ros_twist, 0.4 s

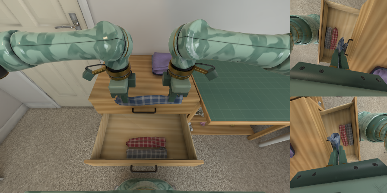R 429 -99 958, 1 0 -100, -100 1 -1, 5. L 427 76 955, 0 0 -100, 100 -1 0, 5. Base. Head 0 52. Camera 177 1 1284, 62 0 -78, 0 -100 0

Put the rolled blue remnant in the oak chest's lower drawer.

right_twist: {linear: {x: -0.014, y: 0.002, z: -0.072}, angular: {x: 0.00, y: -0.04, z: 0.00}}
right_gripper: {position: 0.000}
left_twist: {linear: {x: -0.017, y: 0.001, z: -0.071}, angular: {x: 0.00, y: -0.04, z: 0.00}}
left_gripper: {position: 0.000}
cmd_vel: {linear: {x: 0.000, y: 0.000}, angular: {z: 0.000}}
head: {pan: 0.00, tilt: 0.00}
